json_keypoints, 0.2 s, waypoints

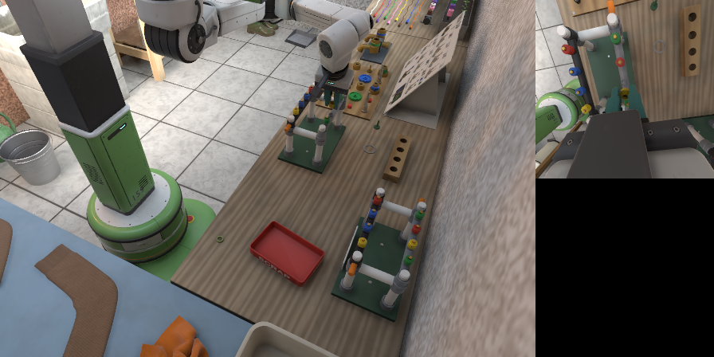R 659 246 214, 0 29 -96, 100 -1 0, 17. Base. Camera 864 -631 837, -29 61 -74, 90 43 1
{"arm": {"points": [658.8, 210.3, 329.0, 640.3, 245.7, 214.3, 677.0, 245.5, 214.2]}, "base": [0.0, 0.0, 0.000]}

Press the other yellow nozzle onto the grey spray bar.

{"arm": {"points": [657.7, 218.3, 320.9, 647.9, 252.8, 205.9, 667.9, 252.6, 205.9]}, "base": [0.0, -0.2, 0.000]}
